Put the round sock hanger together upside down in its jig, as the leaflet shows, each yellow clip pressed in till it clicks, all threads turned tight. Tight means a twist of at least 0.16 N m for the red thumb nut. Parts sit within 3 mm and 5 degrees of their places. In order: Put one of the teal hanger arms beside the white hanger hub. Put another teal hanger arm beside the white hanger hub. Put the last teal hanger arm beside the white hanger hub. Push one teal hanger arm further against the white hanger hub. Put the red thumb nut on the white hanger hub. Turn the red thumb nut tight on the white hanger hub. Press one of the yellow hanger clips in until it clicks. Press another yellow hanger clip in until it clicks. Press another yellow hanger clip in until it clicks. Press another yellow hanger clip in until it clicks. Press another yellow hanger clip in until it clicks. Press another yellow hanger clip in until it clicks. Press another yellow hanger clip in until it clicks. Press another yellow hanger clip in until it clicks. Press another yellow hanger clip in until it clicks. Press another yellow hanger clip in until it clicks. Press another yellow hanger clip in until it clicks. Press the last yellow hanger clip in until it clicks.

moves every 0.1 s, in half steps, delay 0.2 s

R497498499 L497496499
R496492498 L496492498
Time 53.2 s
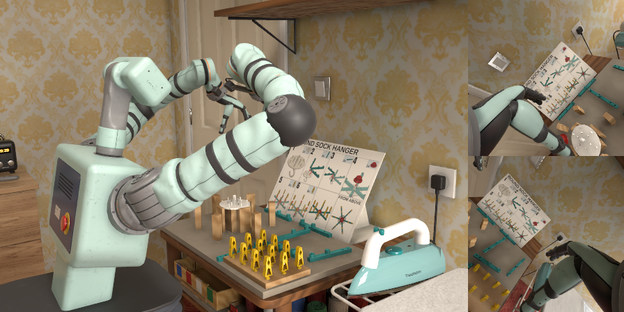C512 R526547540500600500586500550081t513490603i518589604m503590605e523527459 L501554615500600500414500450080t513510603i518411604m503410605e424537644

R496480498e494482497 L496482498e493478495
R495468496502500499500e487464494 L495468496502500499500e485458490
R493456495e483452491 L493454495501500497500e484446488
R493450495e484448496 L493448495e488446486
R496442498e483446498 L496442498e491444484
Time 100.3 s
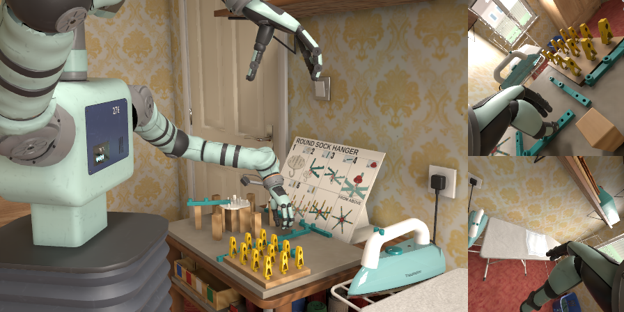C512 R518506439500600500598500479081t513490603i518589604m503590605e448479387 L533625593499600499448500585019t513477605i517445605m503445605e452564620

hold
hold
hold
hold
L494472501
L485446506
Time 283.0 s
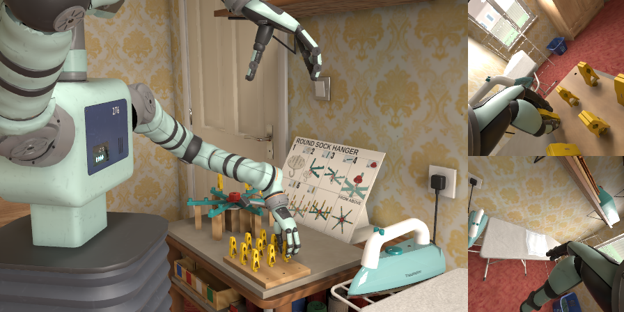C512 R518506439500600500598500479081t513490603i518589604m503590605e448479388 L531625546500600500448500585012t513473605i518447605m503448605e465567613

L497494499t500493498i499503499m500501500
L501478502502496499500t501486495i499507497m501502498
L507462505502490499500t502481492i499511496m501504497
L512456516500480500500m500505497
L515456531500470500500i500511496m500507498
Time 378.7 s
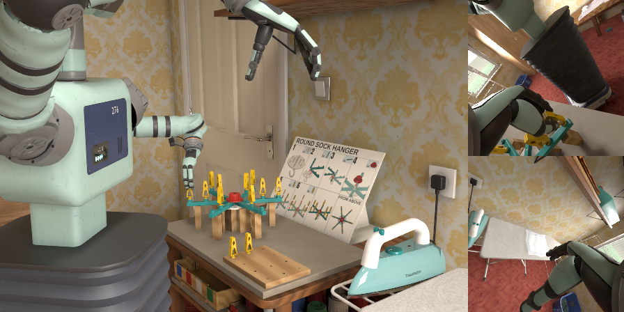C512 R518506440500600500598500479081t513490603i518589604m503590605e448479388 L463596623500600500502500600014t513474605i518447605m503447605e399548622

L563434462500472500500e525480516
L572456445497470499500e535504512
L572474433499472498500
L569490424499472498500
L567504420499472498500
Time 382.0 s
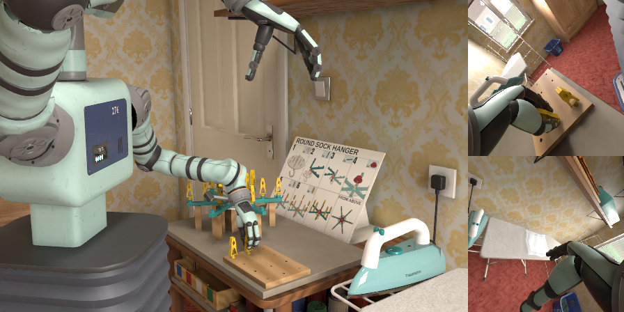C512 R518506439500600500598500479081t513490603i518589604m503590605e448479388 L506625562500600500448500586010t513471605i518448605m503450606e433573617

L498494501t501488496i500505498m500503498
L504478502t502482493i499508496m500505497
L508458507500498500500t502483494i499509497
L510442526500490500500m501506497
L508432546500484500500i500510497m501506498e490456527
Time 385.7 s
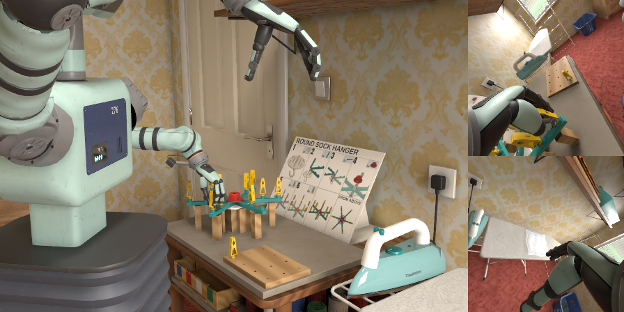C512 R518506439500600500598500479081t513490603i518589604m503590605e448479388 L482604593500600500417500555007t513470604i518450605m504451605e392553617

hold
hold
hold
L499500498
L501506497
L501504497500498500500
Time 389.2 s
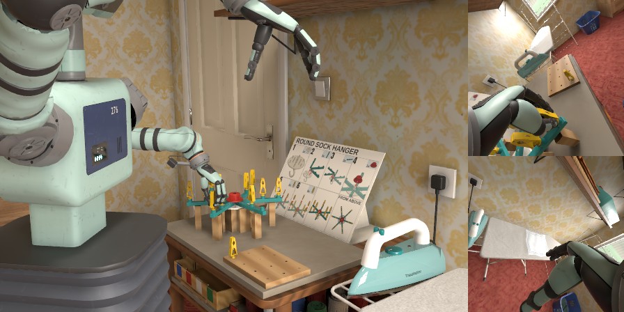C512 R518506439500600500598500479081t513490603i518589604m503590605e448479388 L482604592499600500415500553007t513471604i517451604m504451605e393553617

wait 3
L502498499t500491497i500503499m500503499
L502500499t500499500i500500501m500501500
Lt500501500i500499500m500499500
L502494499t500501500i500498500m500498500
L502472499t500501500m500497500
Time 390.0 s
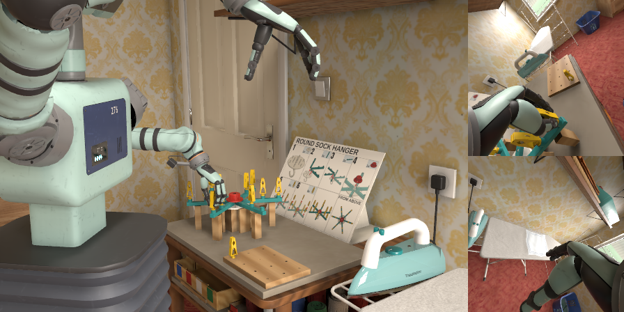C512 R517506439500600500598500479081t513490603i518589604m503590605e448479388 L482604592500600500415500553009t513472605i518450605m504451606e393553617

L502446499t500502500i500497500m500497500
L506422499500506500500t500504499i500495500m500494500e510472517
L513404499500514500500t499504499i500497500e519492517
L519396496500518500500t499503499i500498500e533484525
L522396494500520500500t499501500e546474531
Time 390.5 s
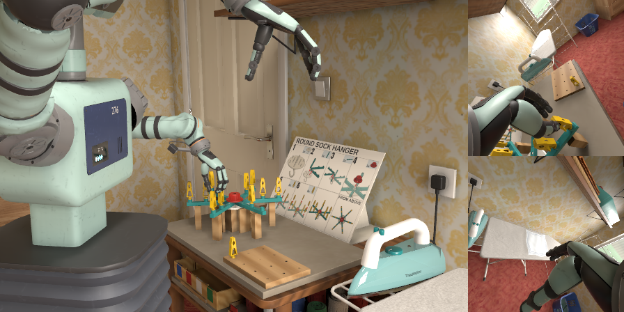C512 R518506439500600500598500479081t513490603i518589604m503590605e448479388 L484591592500600500417500556019t513477605i518445605m504445605e394548620

L527398487500522500500i500499501e559466535
L531400478499522498500e568454535
L536410463499520498500e572446533
L540426445500520500500e588444528
L539464427500522500500e586454522
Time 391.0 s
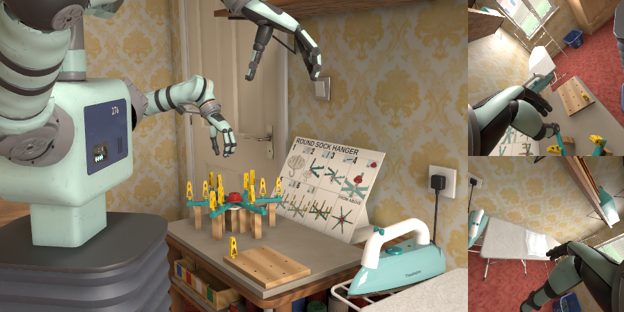C512 R518506439500600500598500479081t513490603i518589604m503590605e448479388 L491564589500600500429500571022t512478604i518444606m504443605e408539628

L536508417497522499500
L525544423497520499500
L513572435499518498500
L503586445499512498500
L497592454499506498500
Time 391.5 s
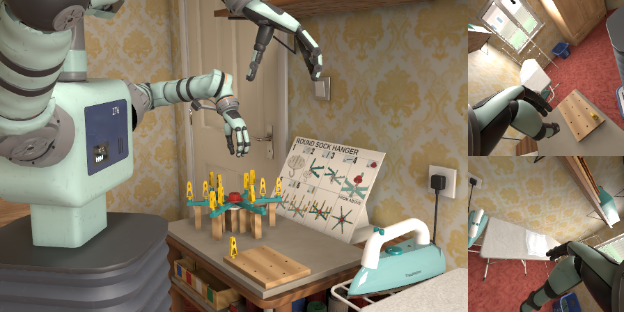C512 R518506439500600500598500479081t513490603i518589604m503590605e448479388 L501565569499600500444499583022t512478604i518444606m504443605e430528632

L493596463
Re500498500 L489598469e532524496
L488598475e519554496
Re503506498 L485600478e504582491
L483600482e491600484
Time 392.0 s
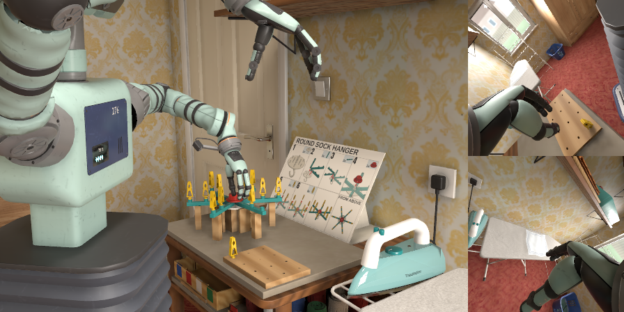C512 R518506439500600500598500479081t513490603i518589604m503590605e448479388 L500591559499600501448499585022t512478604i518444606m504443605e441529632

L482596485
L485582490
L490564494
L494550497
L496538498
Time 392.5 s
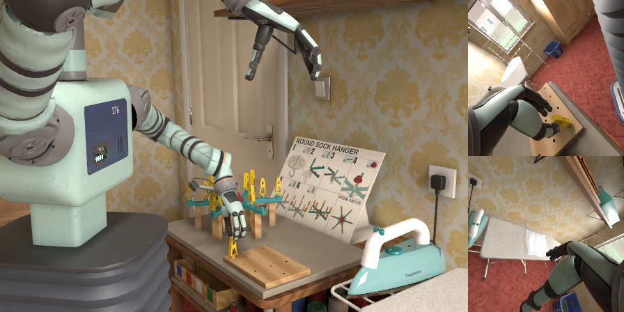C512 R518506439500600500598500479081t513490603i518589604m503590605e448479387 L497617555500600500448500585022t512478604i518444606m504443605e439552628

L499520498
hold
hold
hold
hold
hold
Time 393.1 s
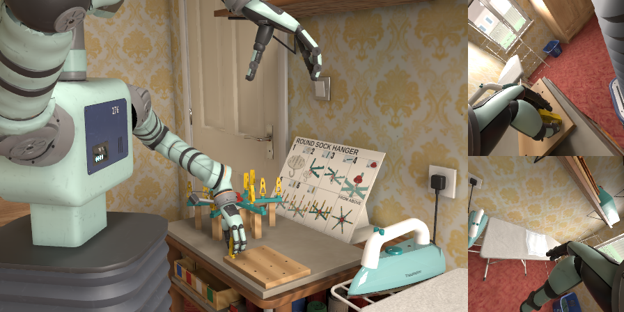C512 R518506439500600500598500479081t513490603i518589604m503590605e448479387 L496625555500600500448500585022t512478604i518444606m504443605e438558625

hold
L496498500t500495500i500507500m500505500
L495500499
Lt500495500i500507499m500506500
L497496499t500496500i500507499m500506499
Lt500496500i500506500m500506500
Lt500501500i500501500m500505500
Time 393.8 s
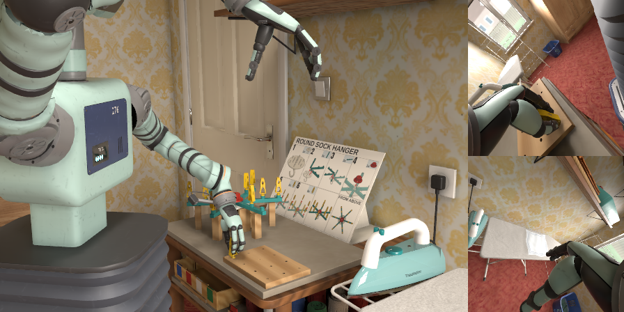C512 R518506439500600500598500479081t513490603i518589604m503590605e448479387 L496625555500600500448500585011t512474604i518451606m504449606e437558625

Lt501495498i500503498m500500499
L498494501t502488496i499507497m500502498
L501480502500496500500t502481494i499510496m500503498
L506466503500490500500t502482494i499511496m500505498
L517462509500480500500i499512495e491498501
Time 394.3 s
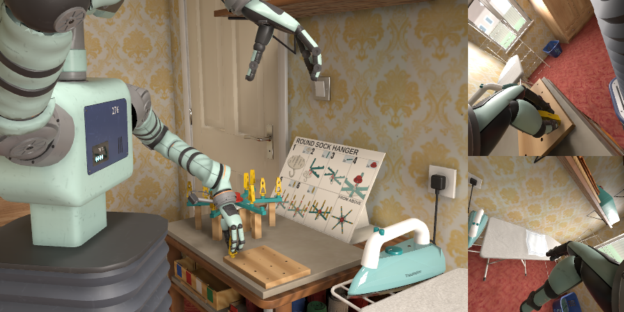C512 R518506439500600500598500479081t513490603i518589604m503590605e448479387 L496624555500600500447500585008t513473604i518453605m504451605e437558626

L525464516500468500500m500506497e486508496
L527468519500464500500
L528468521502464499500i500513495
L528468525502462499500
L525468527499462498500
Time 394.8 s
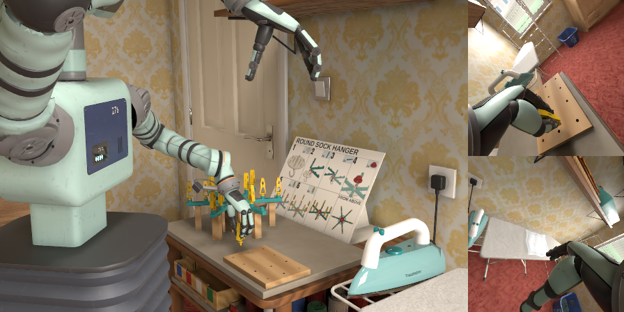C512 R518506439500600500598500479081t513490603i518589604m503590605e448479387 L502615559499600500428500569007t513472604i516452605m503452605e435557626

L523470528499464498500
L524472530502464499500
L525472532502464499500
L523472533502464499500t501483494m501505498
L521472532502464499500
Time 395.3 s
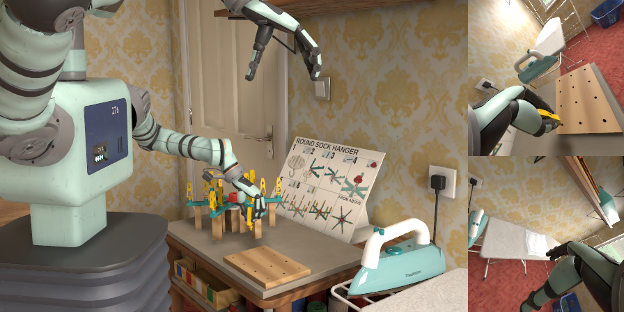C512 R518506439500600500598500479081t513490603i518589604m503590605e448479387 L510607567500600500408500540007t513472604i517453606m503452605e433558625

L521472532500464500500
L520474535500464500500
L520474535502462499500
L519474537502462499500e514506497
L519476537502464499500e514506497
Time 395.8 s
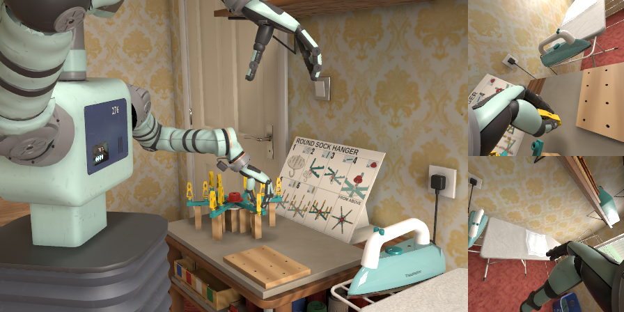C512 R518506439500600500598500479081t513490603i518589604m503590605e448479387 L516601577500600499400500506007t512472604i517453606m504452605e435559625

L517478538502464499500
L516480539502464499500
L510484542500464500500
L506488543500464500500
L495500535502464499500
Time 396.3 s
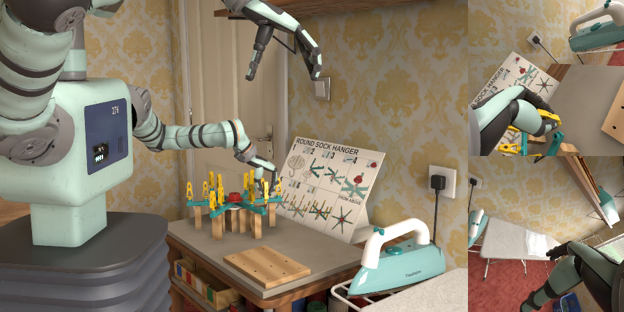C512 R518506439500600500598500479081t513490603i518589604m503590605e448479387 L522595588500600500404500470007t512472604i517453606m504452605e439559625

L484512525502466499500
L482518513503476501500
L485518502501488502500
L492510498500496500500
hold
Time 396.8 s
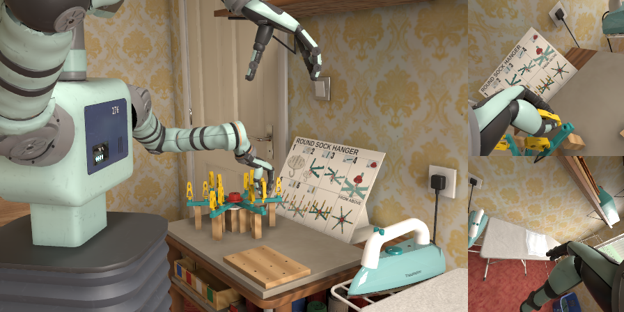C512 R518506439500600500598500479081t513490603i518589604m503590605e448479387 L520598595500600500417500445007t512472604i517453606m504452605e438561624

hold
hold
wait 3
L497500499500490500500
L497504499500484500500
L499508498500490500500
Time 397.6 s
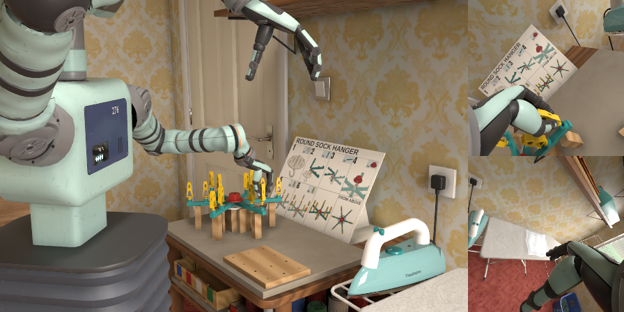C512 R518506439500600500598500479081t513490603i518589604m503590605e448479387 L520599595500600500418500443007t512472604i517453606m504452605e438562624

L499512498
L497516499
L497518499
L497518499
L497520499
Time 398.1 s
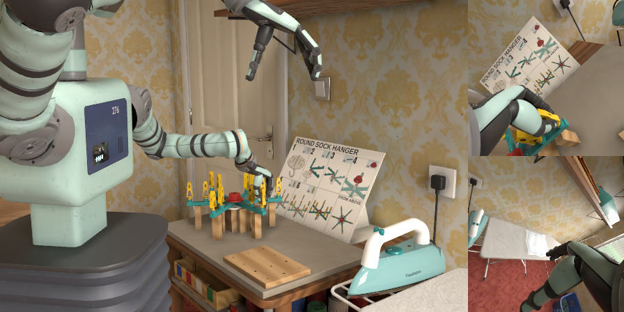C512 R518506439500600500598500479081t513490603i518589604m503590605e448479387 L520603595500600500422500438007t512472604i517453605m504452605e439565622

L497518499
L498514501
L498502501
L497490499
L497490499
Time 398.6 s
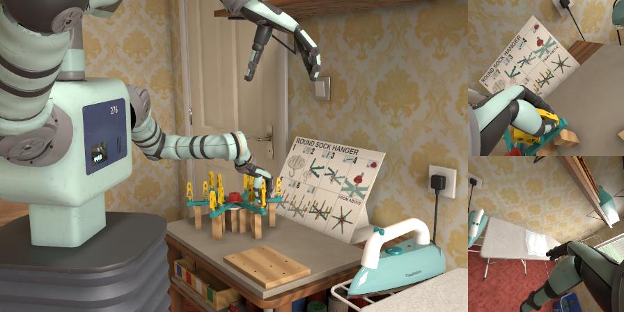C512 R518506439500600500598500479081t513490603i518589604m503590605e448479387 L520604595500600500422500438007t511472604i517453605m504452605e438565621

hold
L497492499
hold
hold
hold
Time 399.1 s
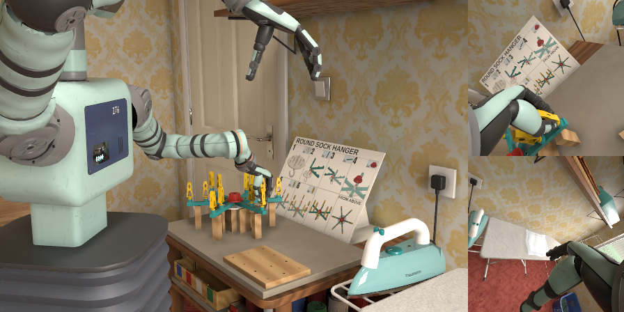C512 R518506439500600500598500479081t513490603i518589604m503590605e448479388 L520603595500600500422500438007t511472604i517453605m504452605e438565622

L499498498
L499500498
L496498498
L494496497502504499500
L493496495500506500500
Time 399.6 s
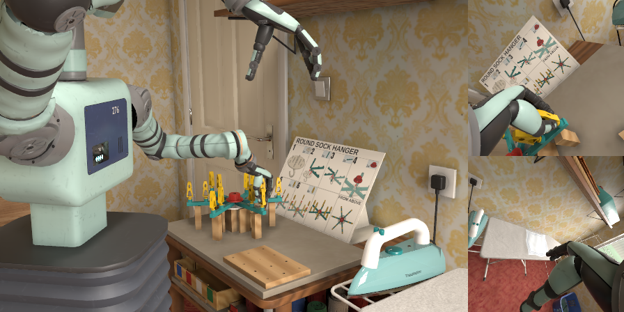C512 R518506439500600500598500479081t513490603i518589604m503590605e448479387 L520604595500600500422500438007t511472604i517453605m504452605e438565622

L493496495500504500500
L496496498500502500500
hold
hold
hold
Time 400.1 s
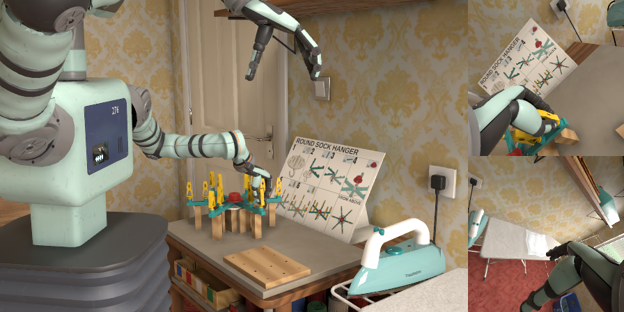C512 R518506439500600500598500479081t513490603i518589604m503590605e448479387 L519603594500600500420500440007t511472604i517453605m504452605e437564622

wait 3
L494496497500504500500
L490496494500508500500
L493496495500506500500
L494498497500504500500
L494498497500504500500
L496496498500504500500
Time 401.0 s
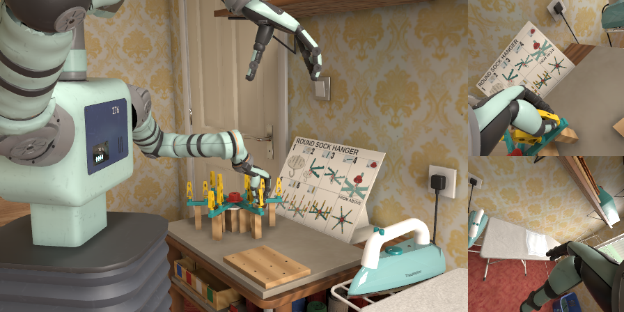C512 R518506439500600500598500479081t513490603i518589604m503590605e448479387 L518603594500600500418500443007t512472604i517453606m504452605e436564623

L496496498
L496496498500502500500
L496496498
hold
hold
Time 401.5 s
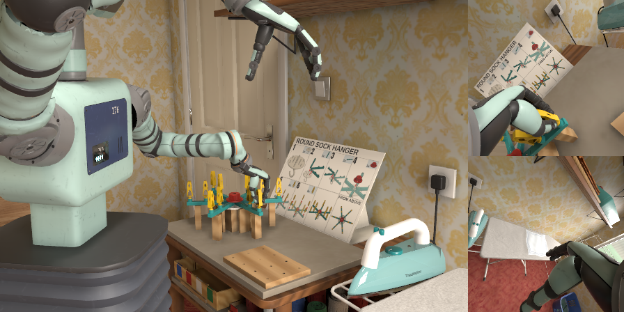C512 R518506439500600500598500479081t513490603i518589604m503590605e448479387 L517604594500600500416500446007t512472604i517453606m504452605e435563623

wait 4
Lt501491498i500506498m500503499
L497498499t501500500i500501500m500501500
Lt500501500i500499500m500499500
L497494499t500501500i500498500m500498500
L497472499t500501500i500498500m500497500
L496446498t500502500i500497500m500497500
L498420497t500508500i500490500m500492500
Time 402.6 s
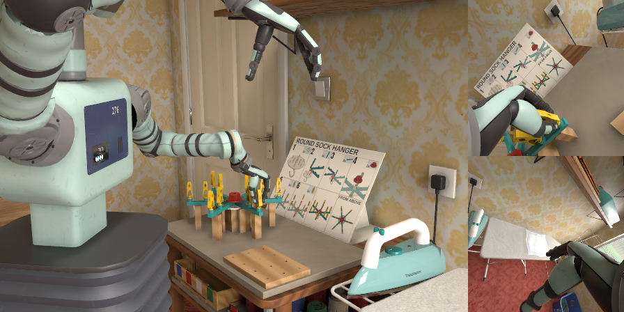C512 R518506439500600500598500479081t513490603i518589604m503590605e448479387 L517603593500600500416500446011t512474605i517451606m504450605e435563623

L499404489t501513500i500486500m500487500
L500410463t501516500i501483500m500485500e553436520
L499426443t501511500i501487500m500487500
L499448445
L498468460
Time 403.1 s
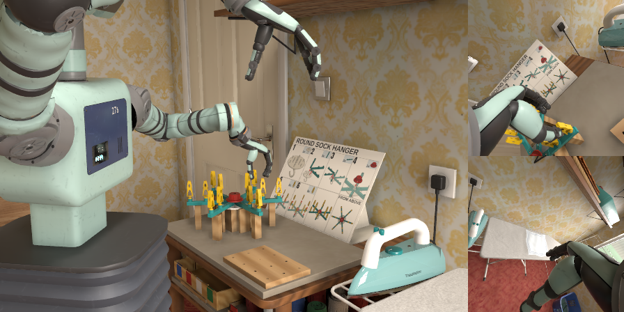C512 R518506439500600500598500479081t513490603i518589604m503590605e448479387 L517582588500600500416500446041t512488605i517434606m504435606e443552627

L497482479
L496492493
hold
hold
hold
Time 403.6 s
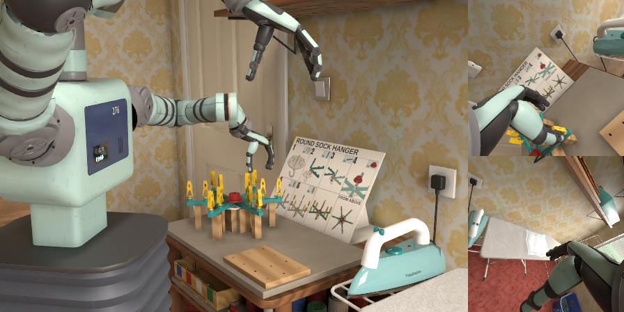C512 R518506439500600500598500479081t513490603i518589604m503590605e448479387 L517576581500600500416500446050t513492605i518429606m504429605e453541628

hold
L499496498
hold
hold
hold
hold
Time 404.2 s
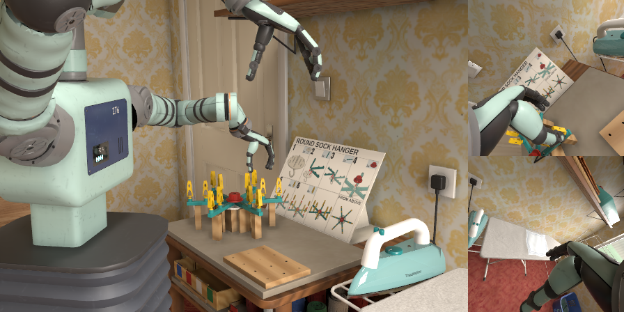C512 R518506439500600500598500479081t513490603i518589604m503590605e448479387 L517576581500600500416500446050t513492605i518429606m504429605e453541628

hold
hold
hold
hold
hold
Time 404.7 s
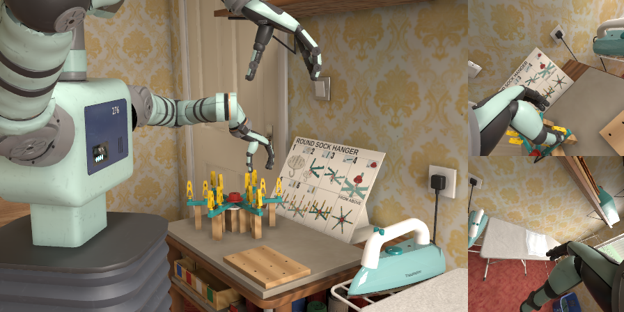C512 R518506439500600500598500479081t513490603i518589604m503590605e448479387 L517576581500600500416500446050t513492605i518429606m504429605e453541628

done
